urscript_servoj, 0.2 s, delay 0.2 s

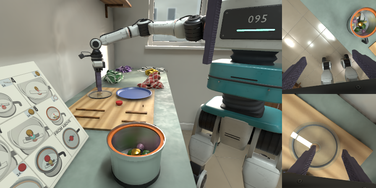R joints 61 98 -83 67 102 -71 -5, 263 -724 45, 0 -1 -100, -47 -88 1, 73. L joints 109 16 -84 80 -74 104 -112, 466 45 301, 0 0 -100, 0 -100 0, 128. Torso joints 378. Base. Camera 786 82 334, -71 -62 -33, -66 75 1
servoj([1.0682, 1.7028, -1.4527, 1.1644, 1.7815, -1.2448, -0.0788]) # right
rq_move(110) # right
servoj([1.9011, 0.2723, -1.4637, 1.3988, -1.2837, 1.8116, -1.9631]) # left
rq_move(0) # left
set_torso([0.378])
set_base([0.000, 0.000, 0.0000])

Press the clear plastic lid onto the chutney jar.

servoj([1.0613, 1.6941, -1.4670, 1.1474, 1.8025, -1.2317, -0.0944]) # right
set_base([0.000, 0.000, 0.0005])
